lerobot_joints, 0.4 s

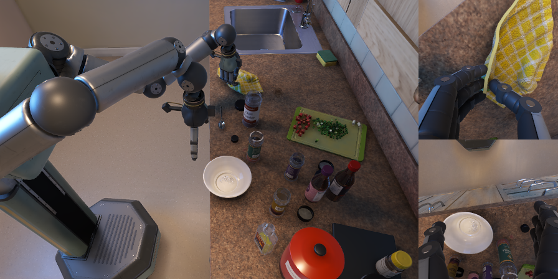R joints 122 -9 -117 70 -70 40 79, 553 83 162, 0 0 -100, 0 100 0, 126, tips 0 -75 145, 23 74 147, 0 74 147, -23 74 147. L joints 53 12 34 67 -58 -116 -103, 662 497 64, 16 14 -98, 53 83 20, 3, tips 0 10 145, 23 -10 147, 0 -11 147, -23 -10 147. Torso joints 737. Camera 651 -460 828, -7 62 -78, 100 8 -2
{"right_j1.pos": 122.0, "right_j2.pos": -9.5, "right_j3.pos": -117.0, "right_j4.pos": 70.0, "right_j5.pos": -70.4, "right_j6.pos": 40.4, "right_j7.pos": 78.8, "right_grip.pos": 100, "right_thumb_x.pos": 0.0, "right_thumb_y.pos": -75.3, "right_thumb_z.pos": 145.1, "right_index_x.pos": 23.0, "right_index_y.pos": 73.6, "right_index_z.pos": 146.7, "right_middle_x.pos": 0.0, "right_middle_y.pos": 73.6, "right_middle_z.pos": 146.7, "right_ring_x.pos": -23.0, "right_ring_y.pos": 73.6, "right_ring_z.pos": 146.7, "left_j1.pos": 52.5, "left_j2.pos": 12.3, "left_j3.pos": 34.2, "left_j4.pos": 66.9, "left_j5.pos": -57.5, "left_j6.pos": -115.9, "left_j7.pos": -103.5, "left_grip.pos": 2, "left_thumb_x.pos": 0.0, "left_thumb_y.pos": 9.7, "left_thumb_z.pos": 144.7, "left_index_x.pos": 23.0, "left_index_y.pos": -10.1, "left_index_z.pos": 146.7, "left_middle_x.pos": 0.0, "left_middle_y.pos": -10.9, "left_middle_z.pos": 147.0, "left_ring_x.pos": -23.0, "left_ring_y.pos": -9.7, "left_ring_z.pos": 146.6, "t1.pos": 736.6}

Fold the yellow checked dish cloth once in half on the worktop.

{"right_j1.pos": 122.1, "right_j2.pos": -9.5, "right_j3.pos": -117.0, "right_j4.pos": 69.9, "right_j5.pos": -70.4, "right_j6.pos": 40.5, "right_j7.pos": 78.7, "right_grip.pos": 100, "right_thumb_x.pos": 0.0, "right_thumb_y.pos": -75.3, "right_thumb_z.pos": 145.1, "right_index_x.pos": 23.0, "right_index_y.pos": 73.6, "right_index_z.pos": 146.8, "right_middle_x.pos": 0.0, "right_middle_y.pos": 73.6, "right_middle_z.pos": 146.8, "right_ring_x.pos": -23.0, "right_ring_y.pos": 73.6, "right_ring_z.pos": 146.8, "left_j1.pos": 37.6, "left_j2.pos": 4.6, "left_j3.pos": 32.1, "left_j4.pos": 92.5, "left_j5.pos": -57.1, "left_j6.pos": -114.4, "left_j7.pos": -105.7, "left_grip.pos": 1, "left_thumb_x.pos": 0.0, "left_thumb_y.pos": 9.1, "left_thumb_z.pos": 144.5, "left_index_x.pos": 23.0, "left_index_y.pos": -10.0, "left_index_z.pos": 146.7, "left_middle_x.pos": 0.0, "left_middle_y.pos": -9.9, "left_middle_z.pos": 146.8, "left_ring_x.pos": -23.0, "left_ring_y.pos": -9.0, "left_ring_z.pos": 145.8, "t1.pos": 736.1}
